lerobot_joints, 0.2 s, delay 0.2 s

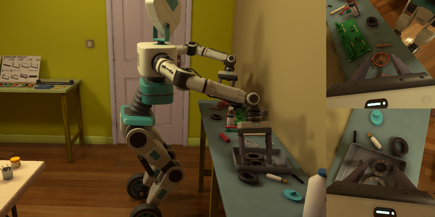R joints 71 87 -85 67 -110 71 80, 348 -774 25, -2 -40 -91, -100 6 0, 97. L joints 95 24 -110 61 139 -79 83, 508 75 81, -33 -47 -82, -83 56 0, 76. Torso joints 258. Base. Camera -210 -1842 608, 15 94 -30, 99 -16 1
{"right_j1.pos": 70.5, "right_j2.pos": 86.6, "right_j3.pos": -84.6, "right_j4.pos": 66.9, "right_j5.pos": -109.6, "right_j6.pos": 70.9, "right_j7.pos": 80.3, "right_grip.pos": 76, "left_j1.pos": 95.0, "left_j2.pos": 23.8, "left_j3.pos": -110.2, "left_j4.pos": 61.0, "left_j5.pos": 138.9, "left_j6.pos": -78.8, "left_j7.pos": 82.7, "left_grip.pos": 60, "t1.pos": 257.7, "forward.pos": 0.0, "left.pos": 0.0, "turn_left.pos": 0.0}

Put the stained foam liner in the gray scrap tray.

{"right_j1.pos": 71.9, "right_j2.pos": 87.2, "right_j3.pos": -83.1, "right_j4.pos": 67.8, "right_j5.pos": -110.5, "right_j6.pos": 73.6, "right_j7.pos": 79.6, "right_grip.pos": 78, "left_j1.pos": 95.0, "left_j2.pos": 23.8, "left_j3.pos": -110.2, "left_j4.pos": 61.0, "left_j5.pos": 138.9, "left_j6.pos": -78.8, "left_j7.pos": 82.7, "left_grip.pos": 60, "t1.pos": 257.8, "forward.pos": -0.1, "left.pos": 0.0, "turn_left.pos": 0.0}
